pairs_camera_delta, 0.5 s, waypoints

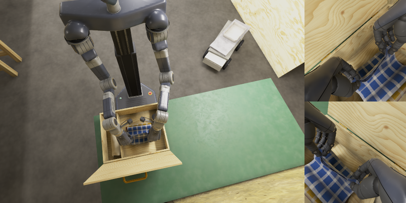R -151 240 1110, 14 8 99, 38 92 -12, 0, tips 16 43 123, 21 57 125, 4 56 125, -12 52 121, -28 54 109. L -19 222 1117, -21 12 97, 13 -98 15, 0, tips 15 -43 123, 21 -57 126, 4 -56 125, -13 -51 122, -28 -54 109. Base. Camera 2060, 0 -39 -92

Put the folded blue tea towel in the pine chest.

R: position x=+1 y=+12 z=+7 thumb thumb_x=+1 thumb_y=+16 thumb_z=-7 index index_x=-1 index_y=-11 index_z=-4 middle middle_x=+0 middle_y=-5 middle_z=-2 ring ring_x=+0 ring_y=+0 ring_z=+0 little little_x=+0 little_y=+0 little_z=+0 | L: position x=+2 y=+12 z=+6 rotation rx=+0.0 ry=-0.1 rz=-0.2 thumb thumb_x=+2 thumb_y=-17 thumb_z=-7 index index_x=+0 index_y=+12 index_z=-5 middle middle_x=+0 middle_y=+4 middle_z=-2 ring ring_x=+0 ring_y=+1 ring_z=+0 little little_x=+0 little_y=+1 little_z=+0
